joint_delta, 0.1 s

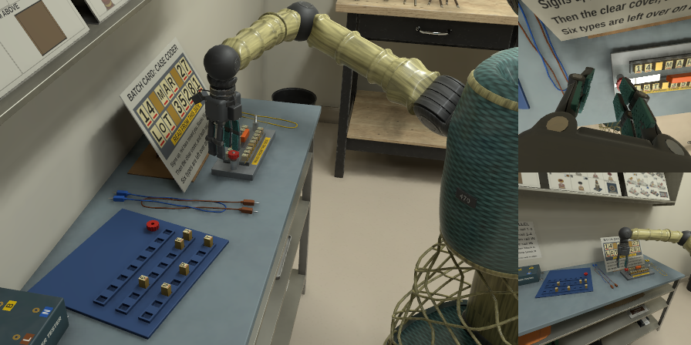R joints 141 76 49 116 104 94 106, 590 -470 109, -1 0 -100, -94 -33 1, 45. Torso joints 451. Base. Camera 1295 830 939, -45 -72 -52, -85 53 1

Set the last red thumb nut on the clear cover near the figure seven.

R481467502476509476418500 B500500500
